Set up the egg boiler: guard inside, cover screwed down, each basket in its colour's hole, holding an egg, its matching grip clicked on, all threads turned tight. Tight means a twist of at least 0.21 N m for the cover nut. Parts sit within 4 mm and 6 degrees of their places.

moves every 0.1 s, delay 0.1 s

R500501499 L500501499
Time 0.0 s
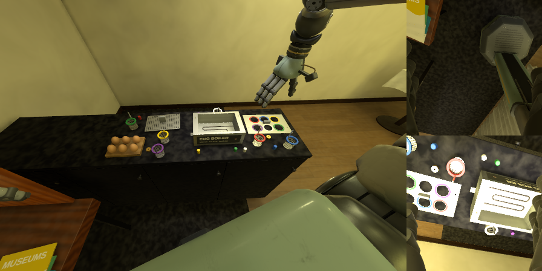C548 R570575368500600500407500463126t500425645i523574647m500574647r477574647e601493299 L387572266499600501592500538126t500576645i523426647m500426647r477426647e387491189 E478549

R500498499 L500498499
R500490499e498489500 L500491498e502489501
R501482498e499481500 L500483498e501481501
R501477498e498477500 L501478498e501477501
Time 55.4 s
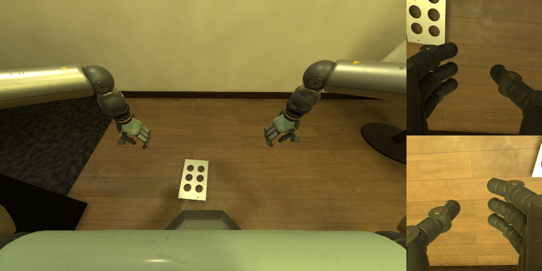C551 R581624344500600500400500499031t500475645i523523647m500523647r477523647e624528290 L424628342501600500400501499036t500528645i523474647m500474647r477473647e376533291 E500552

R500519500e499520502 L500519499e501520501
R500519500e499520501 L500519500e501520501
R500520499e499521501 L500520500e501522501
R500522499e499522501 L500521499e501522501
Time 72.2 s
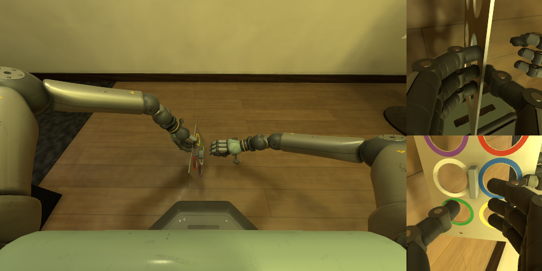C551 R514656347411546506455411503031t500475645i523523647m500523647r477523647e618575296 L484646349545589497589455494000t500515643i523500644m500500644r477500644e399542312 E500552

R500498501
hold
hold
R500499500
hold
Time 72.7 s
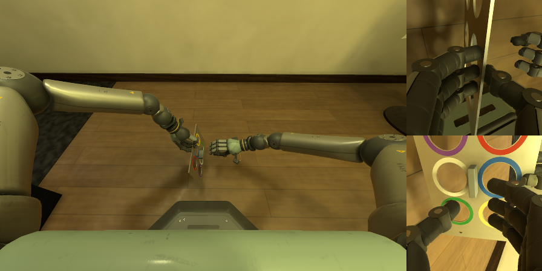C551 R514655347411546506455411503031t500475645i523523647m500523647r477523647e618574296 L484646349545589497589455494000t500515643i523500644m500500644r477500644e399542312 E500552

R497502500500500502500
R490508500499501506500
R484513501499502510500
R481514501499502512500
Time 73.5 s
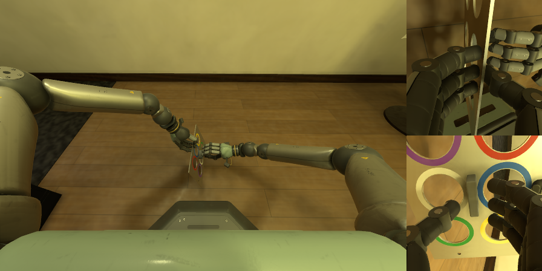C551 R501663348405529507471404505030t500475645i523522647m500523647r477522647e608589298 L484646349545589497589455494000t500515643i523500644m500500644r477500644e399542312 E500552

R488503500i500495500r500494500
R494501500t500504500i500496500m500495500r500495500
Rt500504500i500496500m500495500r500496500 Lr500514493
Rt500504500i500495500m500495500r500495500
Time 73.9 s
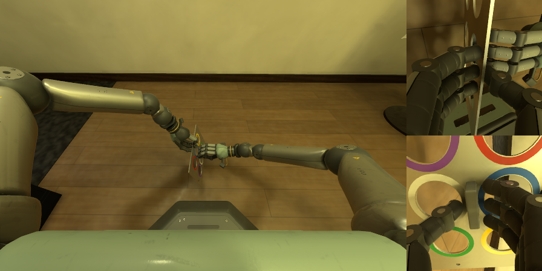C551 R498664349405529507471404505020t500479645i523516646m500517647r477516647e606590298 L484646349545589497589455494000t500515643i523500644m500500644r477500644e399542312 E500552

Rt500504500i500495500m500495500r500495500
Rt500504500i500495500m500495500r500495500
Rt500504500i500495500m500495500r500495500
Rt500504500i500495500m500495500r500499500
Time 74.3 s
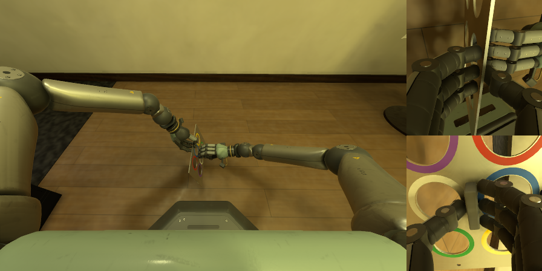C551 R498664349405529507471404505010t500483645i523511647m500511647r477511647e606590298 L484646349545589497589455494000t500515643i523500644m500500644r477500645e399542312 E500552

Rt500499500i500495500m500498500
Rt500511495i500495497m500494497r500493497
Rt500524488i500488494m500488494r500486494
Rt500534480i500483491m500482491r500480491
Rt500532480
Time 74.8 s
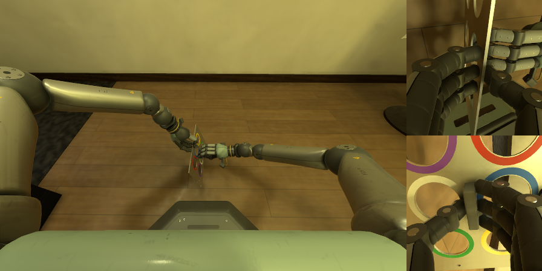C551 R498664349405529507471404505006t500486644i523509646m500509646r477510646e606590298 L484646349545589497589455494000t500515643i523500644m500500644r477500645e399542312 E500552

Ri500482491m500482491r500481491 L500499499t500484493i500509496m500508496r500508496
Rt500531481 Lt500499500i500501500m500501500r500501500
L500498499500500500500t500501500i500499500m500499500r500499500
R499498500 L500498500
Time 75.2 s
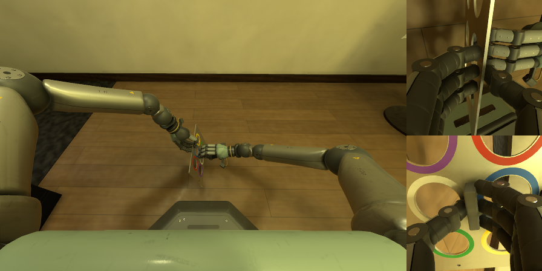C551 R498664349405529507471404505006t500486644i523509646m500509646r477510646e606590298 L484646349545589497589455494001t500517644i523498645m500499645r477499645e399542312 E500552

Lt500500499i500499499m500499499r500499499
Lt500501499
Lt500504500i500496500m500496500r500496500
Lt500510501i500486501m500486501r500486501
Lt500513502i500477501m500480501r500481501
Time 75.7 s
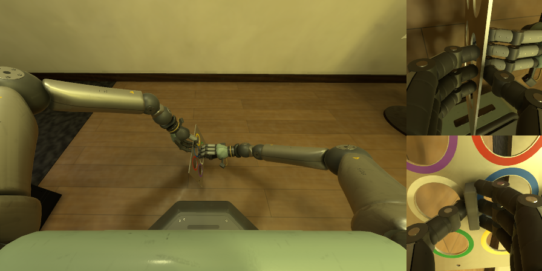C551 R498664349405529507471404505006t500486644i523509646m500509646r477510646e606590298 L484646349545589497589455494006t500519643i523495645m500495645r477495645e399542312 E500552

Li500482501m500483501r500482501
Lt500506501i500491501m500490501r500489501
Lt500502500
Lt500499500
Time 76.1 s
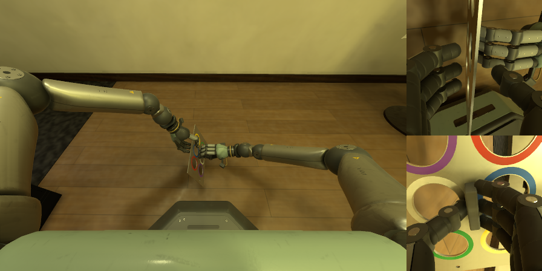C551 R498664349405530507471405505005t500486644i523509646m500509646r477510646e606590299 L484646349545589497589454494035t500530645i523476646m500477646r477477646e399542312 E500552

Lt500498500
L498495500t500497500
L493487500t500497500
L489479500t500497500
L486476499
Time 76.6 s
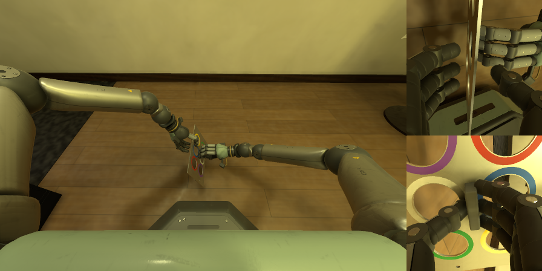C551 R498664349405530507471405505005t500486644i523509646m500509646r477510646e606590298 L482643349545589497589454494033t500527645i523476647m500477646r477476647e396539310 E500552

R503497500500499500500 L484479499500498501500
R507495499500498499500 L482485498500495502500
R512492500500496497500 L480490497500492503500
R517490499500492494500 L477493495499488505500
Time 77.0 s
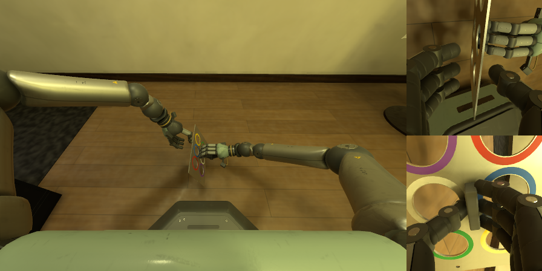C551 R500663348405531505469405505005t500486644i523509646m500509646r477510646e607587299 L474635349544590500590456499031t500526645i523476647m500477646r477476647e390535305 E500552

R521486500501489492500 L473494494499485506500
R521486500501487491500 L471494494500484506500e486492486
R521487501501486490500 L471494495499484507500
R522486501502485489500 L470494495498484507500
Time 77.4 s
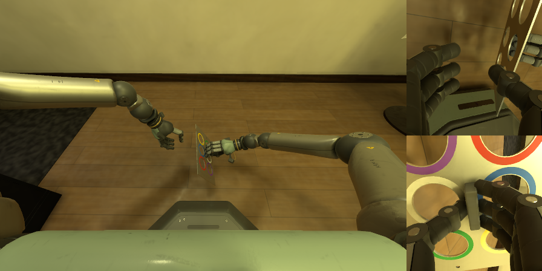C551 R509659348410543490457410498005t500486644i523509646m500509646r477510646e608575304 L462633346535593508591464520031t500525645i523476647m500477646r477476647e383531298 E500552

R522486500502485489500 L470494494498484506500
R521487500503485489500 L470494494498484506500
R522486500504484489500 L470494494498484506500
R521486500504485489500 L471495494497485506500e491504491
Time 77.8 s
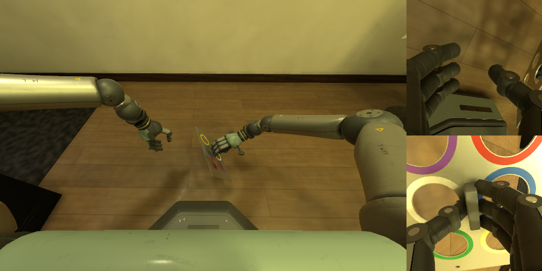C551 R518654348423557473445418483005t500486644i523509646m500509646r477510646e604560311 L449630344524596512586473543031t500525645i523476647m500477646r477476647e378530292 E500552

R522487501504485489500e483472512 L471494495496484506500e491505492
R522487500505485490500e484477509 L471494495496484506500e493501492
R521486499506485490500e486479508 L471494495496484505500e495497492
R521486499506485490500e487481507 L471494495496484505500
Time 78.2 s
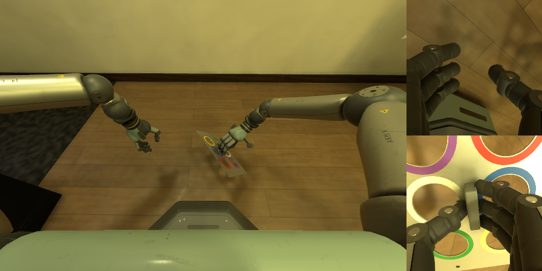C551 R528649347440571462439429464005t500486644i523509646m500509646r477510646e598549314 L435628342513599511575483564031t500525645i523476647m500477646r477476647e374531287 E500552

R521487499507485491500e488482505 L473495495496485505500
R521487499507484491500e489483505 L476496496495485505500
R521486499508484491500e490486502 L480495497495484504500
R520487498508485492500e495487500 L485496497495485504500
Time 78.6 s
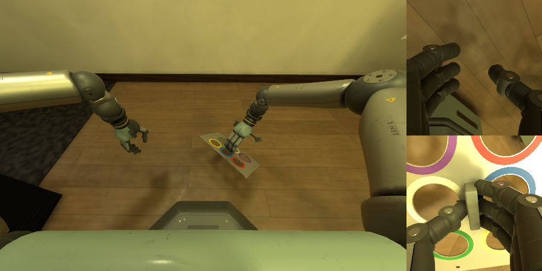C551 R538644347460582459441443443005t500486644i523509646m500509646r477510646e595541316 L424627340505600506558492581031t500525645i523476647m500477646r477476647e372530285 E500552

R521486498508485493500e498487499 L487496498496487503500
R521487498508485493500e502489498 L491497499497491502500
R520488498509485494500e505490496 L495499499498495501500e504495503
R521487498510485494500e508490494 L497499499499498501500
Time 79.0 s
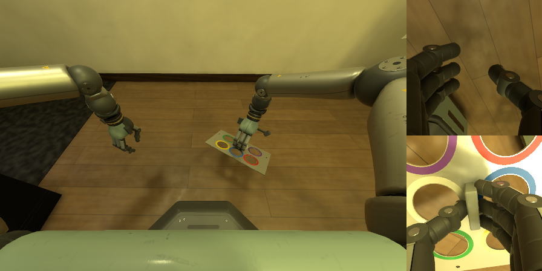C551 R547640346478590463451457424005t500486644i523509646m500509646r477510646e596536314 L419626339501600500543499590031t500525645i523476647m500477646r477476647e373528286 E500552

R521486498510485495500
R521486498510485496500
R522487498510485496500
R521487497510486497500 L501499500
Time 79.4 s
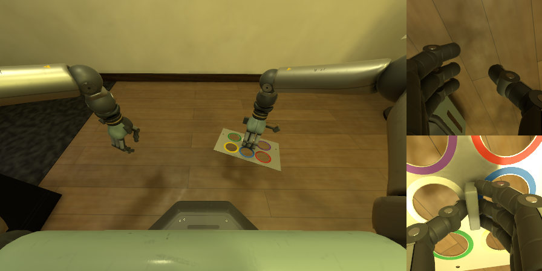C551 R557635346491596475468474409005t500486644i523509646m500509646r477510647e602529309 L418626338500600500542500591031t500525645i523476647m500477646r477476647e374528286 E500552

R521487497511486497500
R521487497511486498500e520494483
R520488498510487499500e523501482
R520488498508488499500
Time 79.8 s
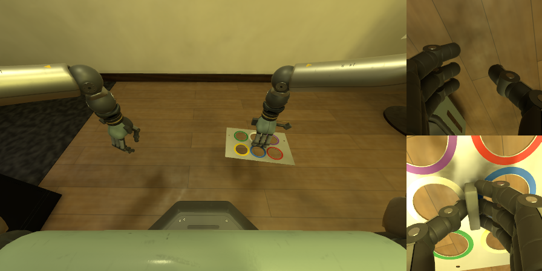C551 R566630345499600490488490401005t500486644i523509646m500509646r477510647e612526301 L418625339500600500542500591031t500525645i523476647m500477646r477476647e374528286 E500552

R516489498507491499500
R511492498505494500500
R508495499502497500500
Rt500530482i500481490r500480490
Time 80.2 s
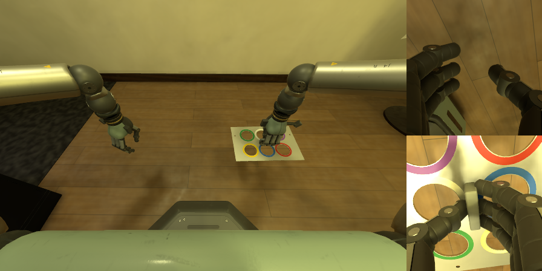C551 R573627345500600500500500400005t500486644i523509646m500509646r477510647e618525295 L418625339500600500542500591031t500525645i523476647m500477646r477476647e374528286 E500552

hold
hold
R500497499
R500495499 L500496499
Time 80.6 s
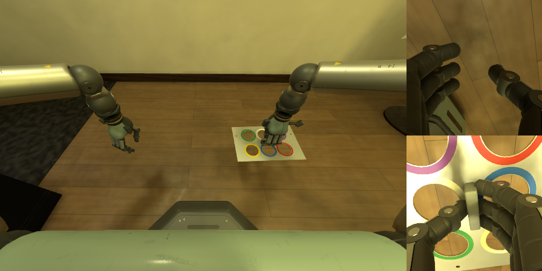C551 R573627345500600499500499400005t500486644i523509646m500509646r477510647e618525295 L418625339500600500542500591031t500525645i523476647m500477646r477476647e374528286 E500552

R500492500e499493500 L500493499e501494501
R500488500e499489501 L500490500e501490502
R499485500e499486501 L500487500e501487502
R499483499e499484501 L500484500e501485501
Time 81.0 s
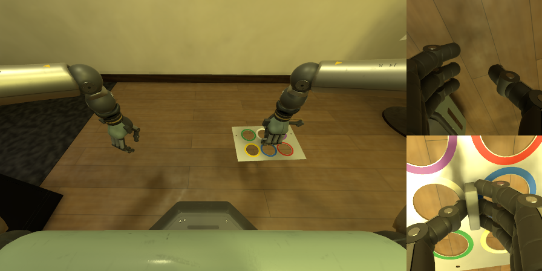C551 R573626345500600499500499400005t500486644i523509646m500509646r477510647e618525295 L418625339500600500542500591031t500525645i523476647m500477646r477476647e374527286 E500552

R500480499e500482500 L500481500e500483501
R500477500e500480500 L500478500e500481501
R500474500e500479500 L500476499e500479500
R500474500e500478500 L500475499e501478500
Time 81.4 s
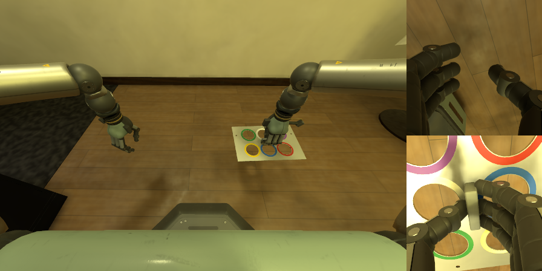C551 R573625345500600499500499400005t500486644i523509646m500509646r477510647e618524295 L418624339500600500542500591031t500525645i523476647m500477646r477476647e373527286 E500552

R500477499e500479500 L500477499e501480501
R500478499e499480500 L500479500e501481501
R500481500e499482501 L499483500e501483502
R500479500e500481501 L500481500e501481501
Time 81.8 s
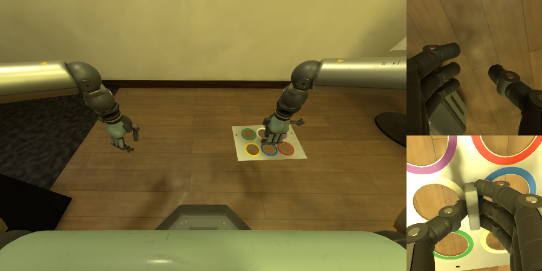C551 R573625345500600499500499400005t500486644i523509646m500509646r477510647e618524295 L418624339500600500542500591031t500525645i523476647m500477646r477476647e373527286 E500552

R500479500e500481501 L500480499e501481501
R500477499e500480500 L500479499e501480501
R500479499e500481501 L500481499e501481502
R500478500e499479501 L500479500e501480502
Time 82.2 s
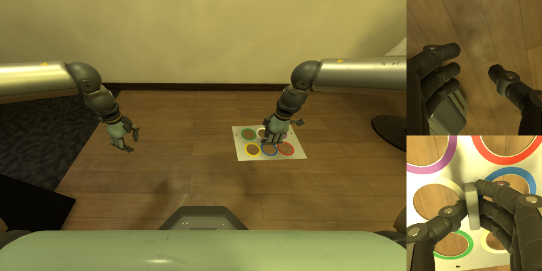C551 R573625345500600499500499400005t500486644i523509646m500509646r477510647e618525295 L418624338500600500542500591031t500525645i523476647m500477646r477476647e373528285 E500552

R500477500e499478500 L500477500e501480501
R500479499e499481500 L500480499e501482501
R500482499e500484501 L500484499e501484502
R500479500e500481501 L500481500e501481502
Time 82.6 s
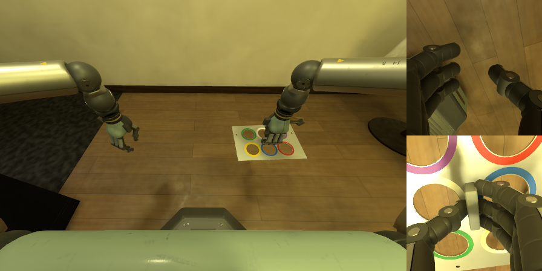C551 R573625345500600499500499400005t500486644i523509646m500509646r477510647e618524295 L418624338500600500542500591031t500525645i523476647m500477646r477476647e373527286 E500552

R500478500e499479501 L500479500e501480502
R500478499e499480501 L500479499e501480501
R500479499e500481500 L500480499e501481501
R500478499e500481500 L500480499e501481501
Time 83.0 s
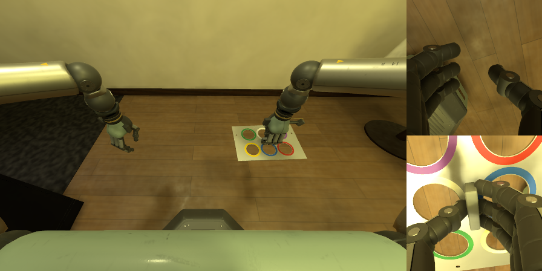C551 R573625345500600499500499400005t500486644i523509646m500509646r477510647e618524294 L418624338500600500542500591031t500525645i523476647m500477646r477476647e373527285 E500552

R500479499e499481501 L500480499e501482502
R500478500e499480501 L500480500e501481502
R500478500e499480501 L500480500e501480502
R500479499e499480501 L500480499e501480502
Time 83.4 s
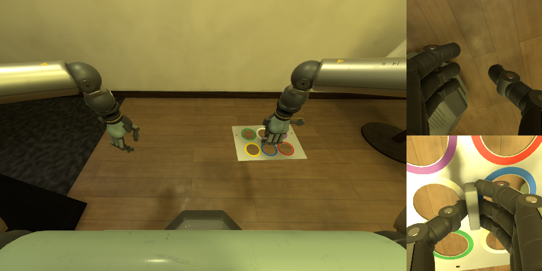C551 R573625345500600499500499400005t500486644i523509646m500509646r477510647e618524294 L418624339500600500542500591031t500525645i523476647m500477646r477476647e373527286 E500552

R500478499e499479501 L500478499e501480501
R500478499e499480501 L500479499e501480501
R500478499e499480501 L500480499e501481501
R500479499e499481501 L500481499e501481502
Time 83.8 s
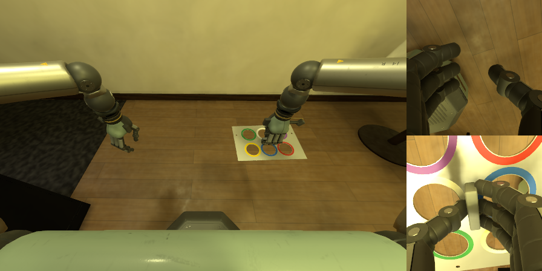C551 R573625345500600499500499400005t500486644i523509646m500509646r477510647e618524294 L418624338500600500542500591031t500525645i523476647m500477646r477476647e373527285 E500552

R500478500t500529483m500481491e499481501 L500480499e501481502
R500477500e499480501 L500479500e501481501
R500478499e499480501 L500479500e501481501
R500479499e499481501 L499480499e501481501
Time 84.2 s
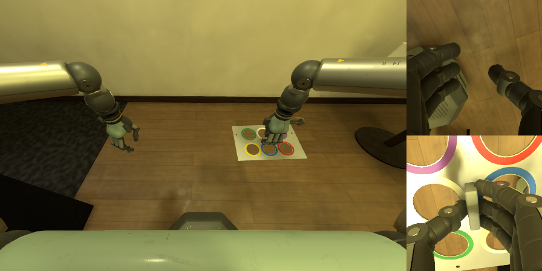C551 R573625345500600499500499400006t500486644i523509646m500509646r477510647e618524294 L418623338500600500542500591031t500525645i523476647m500477646r477476647e373527285 E500552

R500481499e499482501 L500482499e501482502
R500480499e499482501 L500482499e501482502
R500479499e499481501 L500480499e501481502
R500478500e499480501 L500479499e501481502
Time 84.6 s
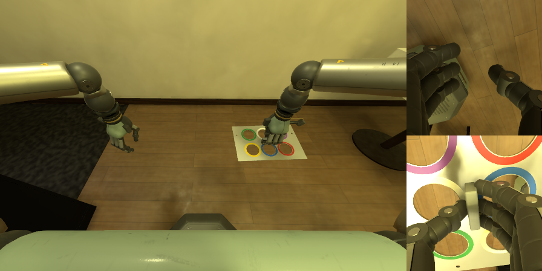C551 R573625345500600499500499400006t500486644i523509646m500509646r477510647e618524294 L418624338500600500542500591031t500525645i523476647m500477646r477476647e373527285 E500552

R500477499e499479501 L500478499e501480502
R499477499e499479501 L500479499e501479502
R499477499e499479501 L500479499e501479502
R500478499e499479501 L500479499e501479502
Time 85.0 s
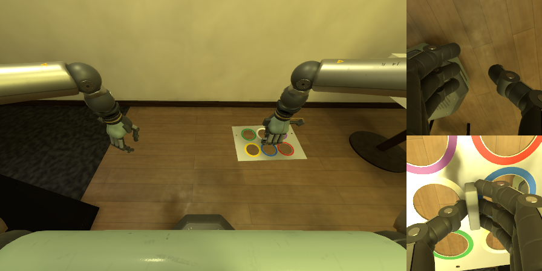C551 R573625345500600499500499400005t500486644i523509646m500509646r477510647e618524294 L418624338500600500542500591031t500525645i523476647m500477646r477476647e373527285 E500552

R500480499e499480502 L500481499e501480502
R500483499e499482502 L500484499e502482503
R500486500e499486502 L500487500e502486503
R500490500e499491502 L500491499e501492502
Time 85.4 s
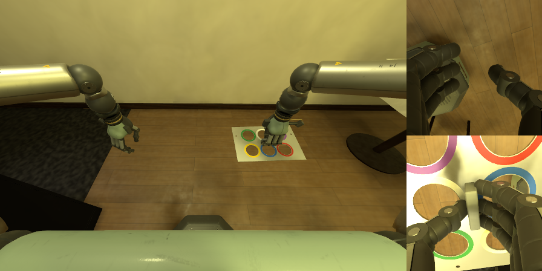C551 R573626345500600499500499400005t500486644i523509646m500509646r477510647e618526295 L418625338500600500542500591031t500525645i523476647m500477646r477476647e373528286 E500552

R500492499e499495501 L500494499e501495501
Re500498500
hold
hold
